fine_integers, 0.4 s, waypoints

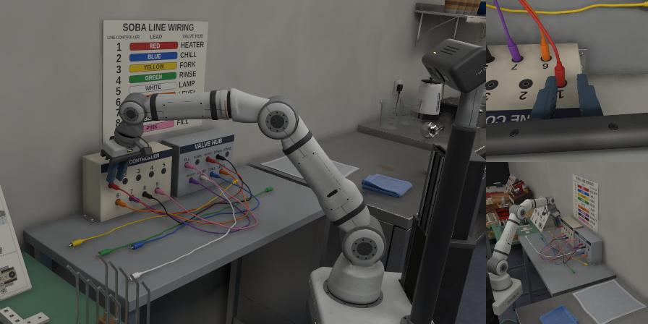R 747 -112 145, 26 -19 -95, 59 81 0, 23. Base. Camera 436 1271 681, -3 -95 -32, -100 0 9
74684,-11172,14491,8741,26843,-1423,2326,0,0,0

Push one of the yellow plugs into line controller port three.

75687,-5495,13854,2522,27767,-402,2326,-2,-7,5
